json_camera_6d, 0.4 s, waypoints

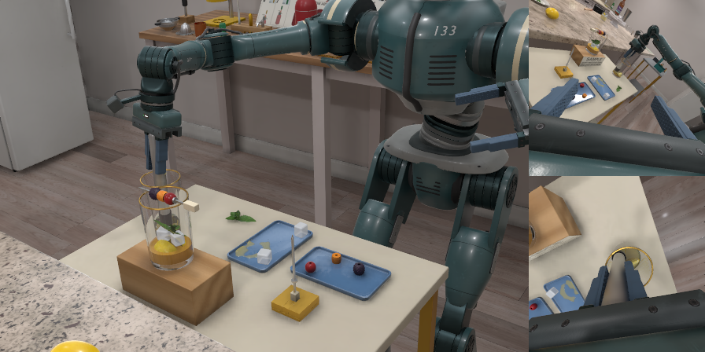R -220 -21 1284, -7 94 33, -65 -30 70, 24. L 356 -94 1097, -96 19 19, -1 -74 67, 110. Base. Camera 695, -6 -90 -44
{"right": {"position": [-0.220, -0.021, 1.284], "rotation": [-0.756, 0.168, -0.633, -0.651, -0.295, 0.699], "gripper": 0.024}, "left": {"position": [0.356, -0.094, 1.097], "rotation": [-0.268, -0.647, -0.714, -0.009, -0.739, 0.674], "gripper": 0.110}, "base": [0.000, 0.000, 0.000]}

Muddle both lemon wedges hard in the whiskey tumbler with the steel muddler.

{"right": {"position": [-0.220, -0.011, 1.291], "rotation": [-0.894, 0.091, -0.439, -0.440, -0.366, 0.820], "gripper": 0.001}, "left": {"position": [0.354, -0.093, 1.096], "rotation": [-0.270, -0.646, -0.714, -0.010, -0.740, 0.673], "gripper": 0.110}, "base": [0.000, 0.000, 0.000]}
